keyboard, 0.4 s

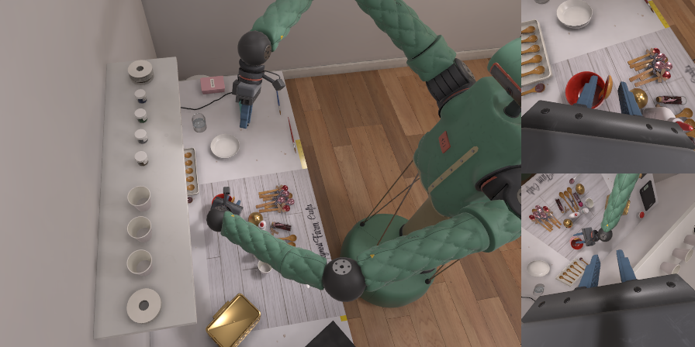R -24 888 694, -12 88 -47, -21 -48 -85, 31. L -80 1401 689, 18 70 69, 93 11 -36, 38. Camera 2304, 2 86 50, 100 -2 0

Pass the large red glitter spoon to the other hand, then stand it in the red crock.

L> a4 r19 s15
